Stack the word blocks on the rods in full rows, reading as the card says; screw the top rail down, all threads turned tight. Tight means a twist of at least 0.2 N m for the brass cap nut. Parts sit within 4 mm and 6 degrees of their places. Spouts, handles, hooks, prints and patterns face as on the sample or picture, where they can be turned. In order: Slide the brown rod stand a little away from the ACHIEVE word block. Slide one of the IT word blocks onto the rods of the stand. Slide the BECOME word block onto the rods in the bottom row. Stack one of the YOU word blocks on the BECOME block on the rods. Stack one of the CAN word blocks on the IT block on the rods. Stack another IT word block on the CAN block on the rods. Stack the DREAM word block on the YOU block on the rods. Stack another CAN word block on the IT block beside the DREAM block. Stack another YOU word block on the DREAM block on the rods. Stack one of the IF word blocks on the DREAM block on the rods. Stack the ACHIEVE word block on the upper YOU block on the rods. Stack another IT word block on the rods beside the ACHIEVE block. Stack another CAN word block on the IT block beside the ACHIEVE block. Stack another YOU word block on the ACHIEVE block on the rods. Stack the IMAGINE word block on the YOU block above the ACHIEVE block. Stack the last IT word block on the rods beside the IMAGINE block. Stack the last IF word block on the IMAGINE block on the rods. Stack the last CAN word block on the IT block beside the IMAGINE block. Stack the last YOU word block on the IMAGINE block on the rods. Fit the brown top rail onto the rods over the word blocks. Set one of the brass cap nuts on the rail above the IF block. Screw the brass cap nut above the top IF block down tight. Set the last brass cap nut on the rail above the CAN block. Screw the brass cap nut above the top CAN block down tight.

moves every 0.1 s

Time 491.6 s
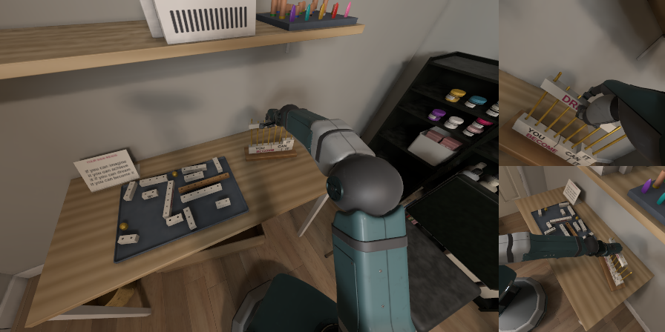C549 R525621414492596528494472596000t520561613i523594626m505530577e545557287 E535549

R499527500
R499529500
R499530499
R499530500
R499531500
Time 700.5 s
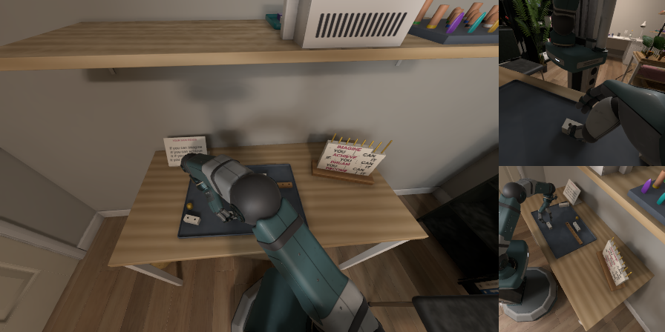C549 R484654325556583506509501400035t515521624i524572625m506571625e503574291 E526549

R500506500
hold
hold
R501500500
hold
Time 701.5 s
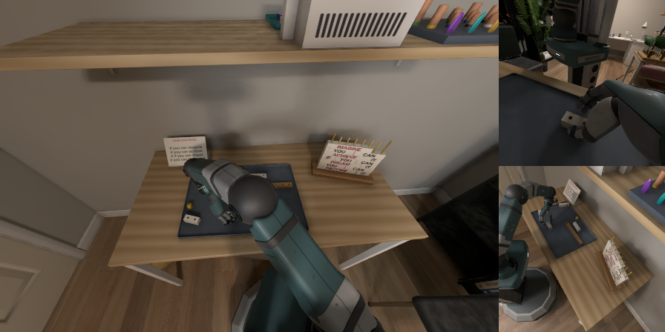C549 R484661325555583506510501400035t515521624i524572625m506571625e502577292 E526549

R500512500
R500510500
R500507500
hold
hold
hold
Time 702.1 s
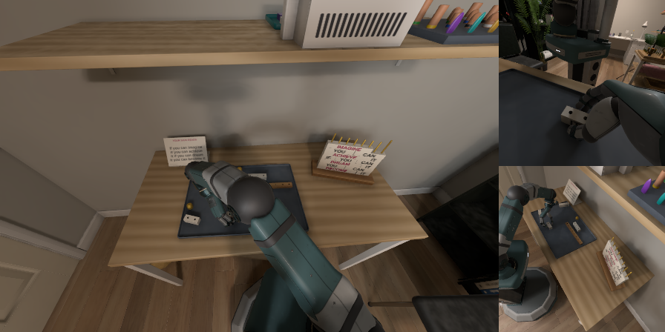C549 R484665325555583506510501400035t515521624i524572625m506571625e501579293 E526549

Rt500504500i500495500m500496500
hold
Rt500504500i500495500m500496500
Rt500503501i500495500m500496501
Rt500503501i500495500m500496501
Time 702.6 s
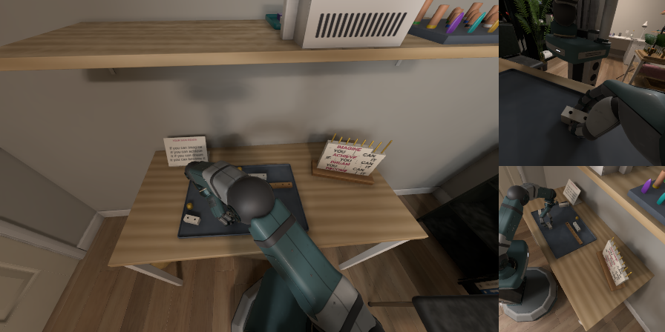C549 R484665325555583506510501400025t515526624i524565626m506566625e501579293 E526549

Rt500504500i500495500m500495500
Rt500506500i500494500m500494500
Rt500502500i500499500m500499500
Rt501506499i499498499m500498499
Rt501511497i499496498m500497498
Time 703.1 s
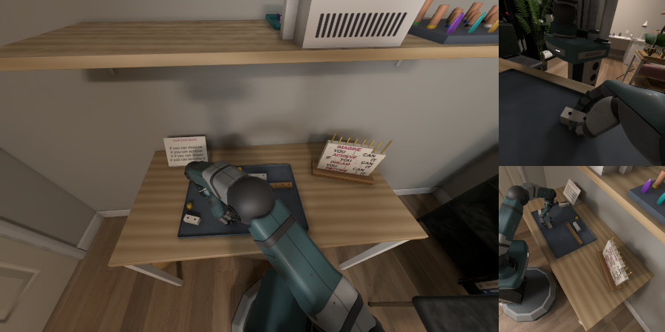C549 R484665325555583506510501400021t515527625i524563626m507563626e501579293 E526549

Rt501513496i499494498m500495497
hold
Rt501511497
hold
hold
R501491500
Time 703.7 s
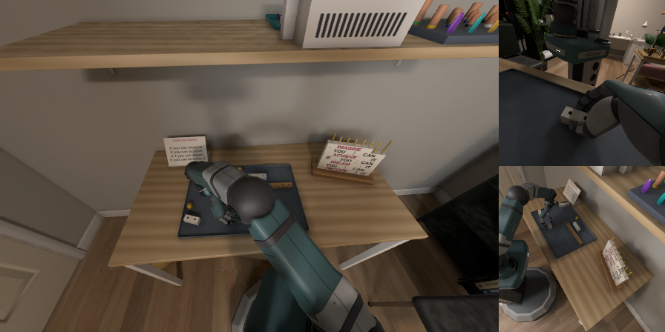C549 R484665325555583506510501400020t515528624i524563626m507563625e501579293 E526549

R503483501502502500500
R508482504507507499500
R513487507512513497500
R520492511517520496500
R524496514520525496500
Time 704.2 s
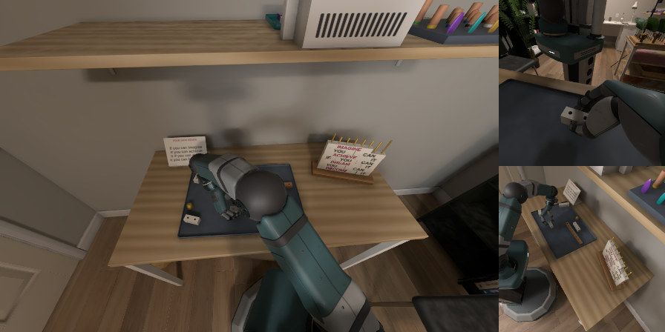C549 R488658327558581509497513401020t515528624i524563626m507563625e507571292 E526549

R527498516521529496500
R527499516521530496500
R527498515520531496500
R527498514519531496500
R527498515518532497500
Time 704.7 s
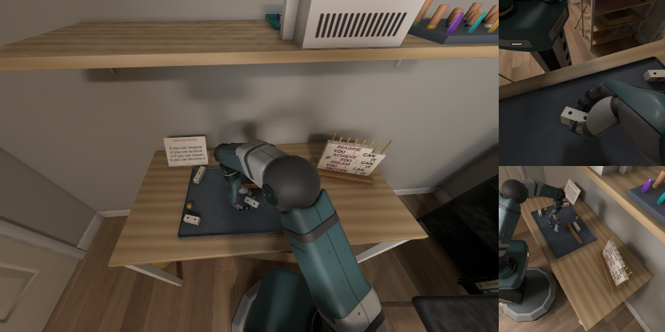C549 R504657336569572502448551432020t515528624i524563626m507563625e520561291 E526549

R527498515517532498500
R528498514516532498500
R528498514516533498500
R528497514515533499500
R528497514515534500500
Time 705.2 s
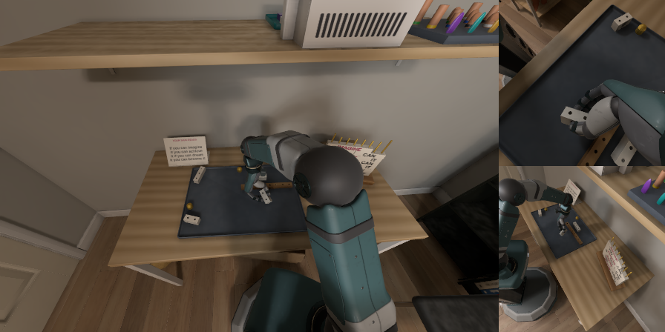C549 R518656343567572481426566489020t515528624i524563626m507563625e532554289 E526549

R529497513514534500500
R529497512514534501500
R530497512514534502500
R530496512513534502500
R531496511513534503500
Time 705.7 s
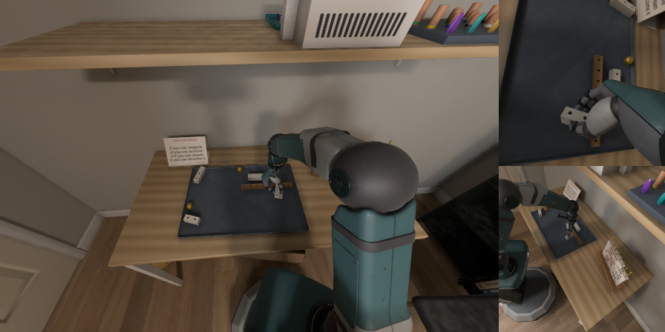C549 R533655349547580464437560549020t515528624i524563626m507563625e543548283 E526549

R531497510513534504500
R532497509513533504500
R533497509513533505500
R534497508513533506500
R534497507514534507500
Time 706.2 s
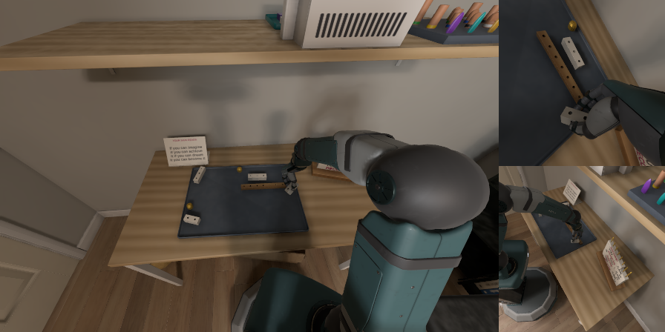C549 R549654353517592464477540589020t515528624i524563626m507563625e551543276 E526549

R535497507514533507500
R535498506514532508500
R535500505515532509500
R535502504515532509500
R536505502516531510500
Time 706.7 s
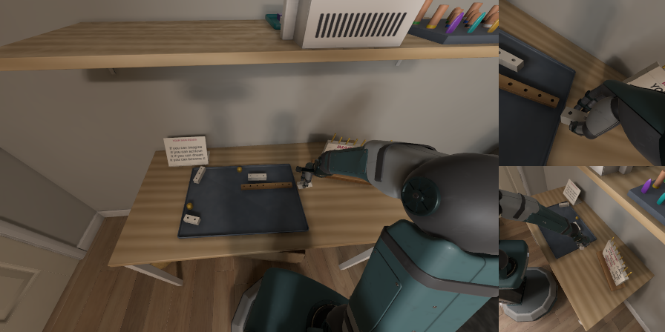C549 R565654357487598488530515594020t515528624i524563626m507563625e557540270 E526549

R536507502516531511500
R535508501517530511500
R533509501517527511500
R529511500515523510500
R523514500512518508500
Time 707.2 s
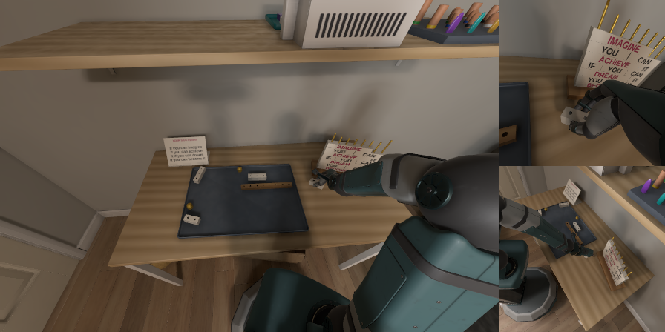C549 R580658360471591528571501570020t515528624i524563626m507563625e562541271 E526549

R515518499507511505500
R508521499503505502500
R504517499
R502511500
R501505500
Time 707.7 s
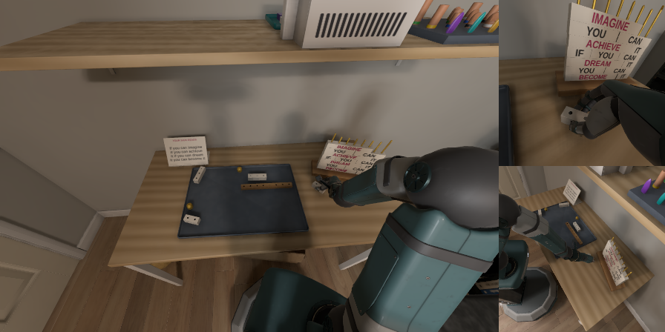C549 R584666360470588537578500563020t515528624i524563626m507563625e566545278 E526549

hold
hold
R500500501497496497500t501508498i499495498m499496499
R499499501493491493500t500503500i500498500m500499500
R499499502491487491500t500499500i500501500m500501500
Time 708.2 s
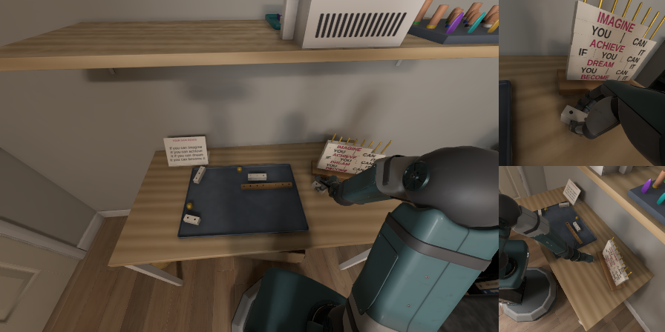C549 R584666360472591531574500567020t516528624i524563625m507563625e566545278 E526549

R499499502491485490500t500497500i500503500m500503500
R499499503490483488500
R498499503491481487500m500502500
R498499502492480487500t500501500i500502500
R498499501492480487500
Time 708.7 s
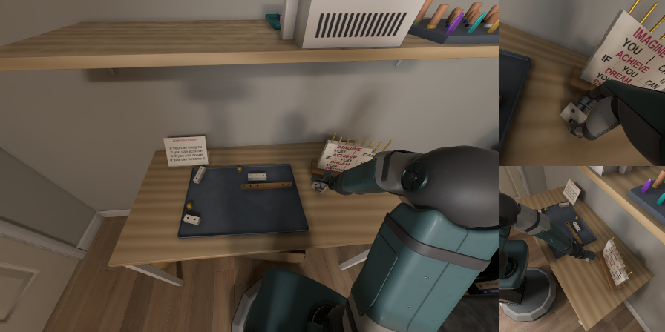C549 R584666360486599509549499587026t515525625i524566626m507566625e565545278 E526549

R497499502494479487500
R497500502495479486500
R497500501496479486500
R497500500497480487500
R497500500498484489500
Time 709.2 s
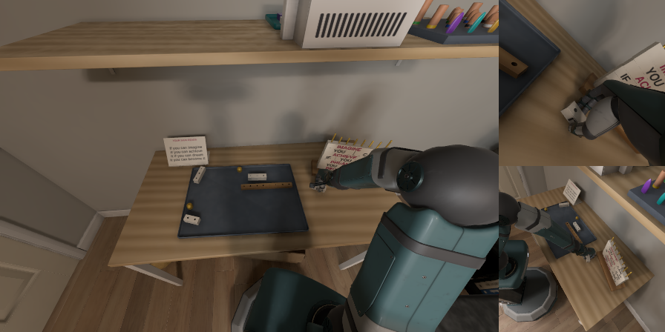C549 R584666360510600499514500599026t516526625i524567626m507566625e564545278 E526549

R498500500499487491500
R498500500500488491500
R498500499500489492500
R499500499500494495500
R500500500
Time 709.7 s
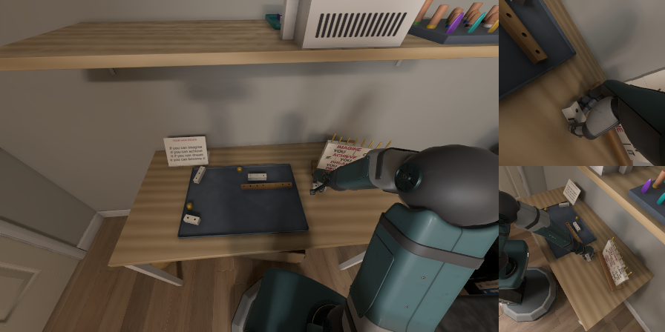C549 R584666360524597501494500600026t516526625i524567626m507566625e563545278 E526549

hold
R500500500500500500500
Rt500506500i500494500m500495500
hold
Rt500501500i500499500m500495500
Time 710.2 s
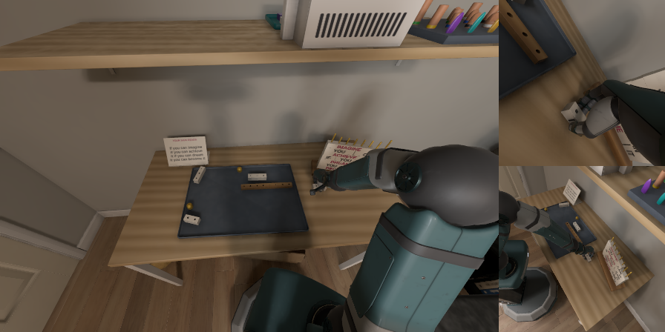C549 R584666360524597501494500600021t515528625i524565626m507564626e563545278 E526549

Rt500504499i499498499m499499499
Rt500508498i499496499m499498499
Rt501513497i499494499m499496498
Rm500495498
Rt501512497i499493498m500494498
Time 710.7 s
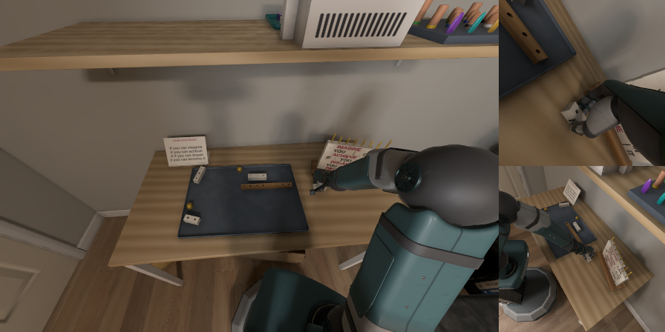C549 R584666360524597501494500600020t515529625i524564626m506563625e563545278 E526549

hold
hold
R501492500
R502481501
R507468503500501500500
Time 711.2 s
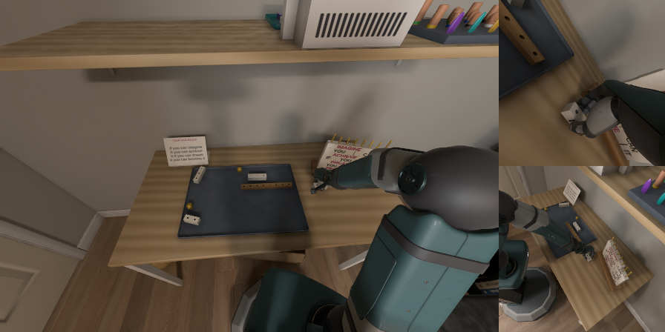C549 R584664360524597501494500600020t515529625i524564626m506563625e562543276 E526549

R513459506500502500500
R517453508500502499500
R518451508500502499500
R519450507500502499500
R519450507500502499500
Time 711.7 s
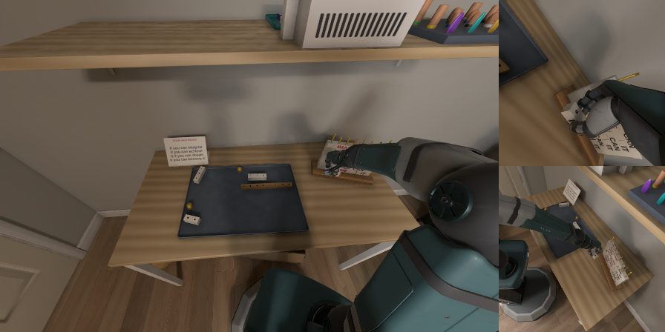C549 R592639364526597500498500600020t515529625i524564626m506563625e561538265 E526549

R519451507500502499500
R519451507500502499500
R520453508500502499500
R521457508500502499500
R522464508500503499500
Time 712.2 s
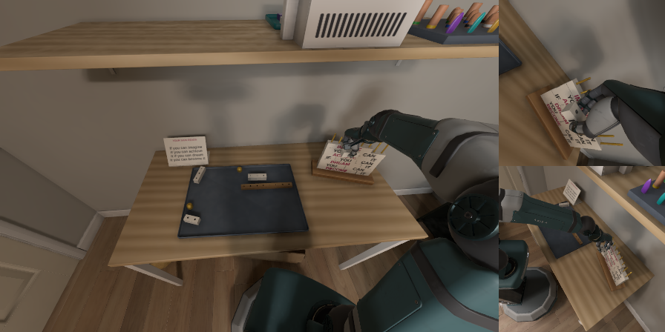C549 R602614368527596499501500600020t515529625i524564626m506563625e561537260 E526549

R523471508500503499500
R530477510500503499500
R539481513499504498500
R546483515499504498500
R548485515500504498500
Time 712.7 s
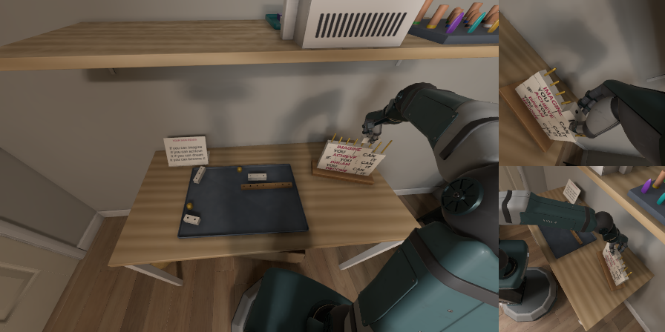C549 R619602374529596496508501600020t515529625i524564626m506563625e567540267 E526549

R546488513500504498500
R542492511500503498500
R535500509500502498500
R528509507500502498500
R517513504
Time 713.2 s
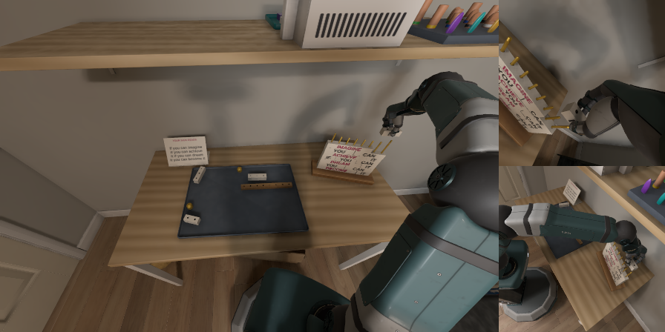C549 R637599379531595494513502599020t515529625i524564626m506563625e576548278 E526549

R508513501
R502509499
R501505500
hold
hold
